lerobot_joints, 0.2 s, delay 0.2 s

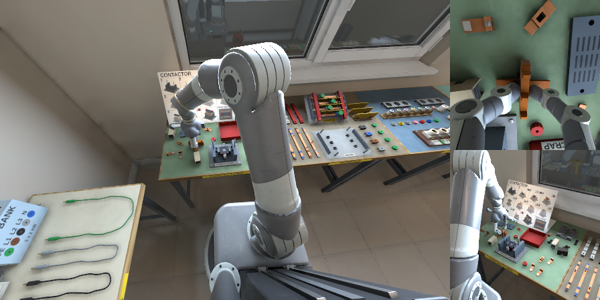R joints -21 29 14 104 -26 53 28, 530 285 38, 6 0 -100, 100 0 6, 9, tips 0 -18 176, 30 125 157, 0 14 179, -30 125 156. Torso joints 646. Base. Head -3 56. Camera 11 153 703, 56 -3 -83, -6 -100 0
{"j1.pos": -20.7, "j2.pos": 29.2, "j3.pos": 14.2, "j4.pos": 104.2, "j5.pos": -26.2, "j6.pos": 52.6, "j7.pos": 27.7, "grip.pos": 6, "thumb_x.pos": 0.0, "thumb_y.pos": -18.5, "thumb_z.pos": 175.9, "index_x.pos": 30.3, "index_y.pos": 124.8, "index_z.pos": 156.7, "middle_x.pos": 0.0, "middle_y.pos": 14.1, "middle_z.pos": 178.6, "ring_x.pos": -30.3, "ring_y.pos": 125.2, "ring_z.pos": 156.3, "t1.pos": 645.7, "forward.pos": 0.0, "left.pos": 0.0, "turn_left.pos": 0.0, "pan.pos": -3.4, "tilt.pos": 55.8}

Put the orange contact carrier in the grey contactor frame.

{"j1.pos": -20.5, "j2.pos": 28.2, "j3.pos": 14.4, "j4.pos": 103.9, "j5.pos": -26.2, "j6.pos": 53.9, "j7.pos": 26.9, "grip.pos": 0, "thumb_x.pos": 0.0, "thumb_y.pos": 0.1, "thumb_z.pos": 167.1, "index_x.pos": 30.3, "index_y.pos": 115.5, "index_z.pos": 164.2, "middle_x.pos": 0.0, "middle_y.pos": -14.1, "middle_z.pos": 163.5, "ring_x.pos": -30.3, "ring_y.pos": 116.4, "ring_z.pos": 163.6, "t1.pos": 645.8, "forward.pos": 0.0, "left.pos": 0.0, "turn_left.pos": 0.0, "pan.pos": -3.4, "tilt.pos": 55.8}
